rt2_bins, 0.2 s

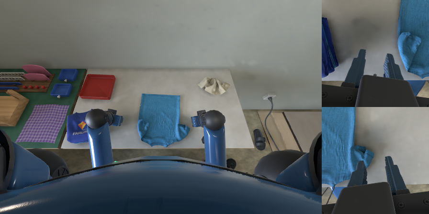R 363 -194 181, 37 0 -93, 15 -99 6, 35. L 367 236 181, 38 -1 -93, -18 -98 -7, 35. Base. Camera 94 0 841, 47 0 -88, 1 -100 0

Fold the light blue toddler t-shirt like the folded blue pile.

0 128 128 114 128 128 128 159 128 128 114 128 128 128 160 128 128 128
